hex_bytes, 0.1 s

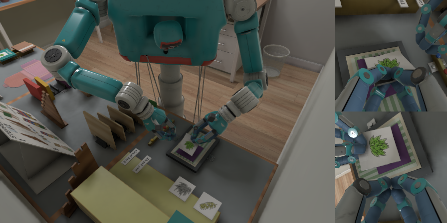R -7 617 534, 60 80 -7, -75 59 31, 5, tips 0 -9 124, 9 0 123, 0 9 124, -9 0 124. L 75 622 516, -75 62 -24, -66 -73 18, 2, tips 0 7 122, 6 0 122, 0 -9 123, -8 0 122. Camera 691, -2 68 73, 100 3 0

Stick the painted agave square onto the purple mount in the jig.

800800800800800800F83800800800800800800800800800800800800800800800800800800FFF8008008008008008008008008007FF80080D
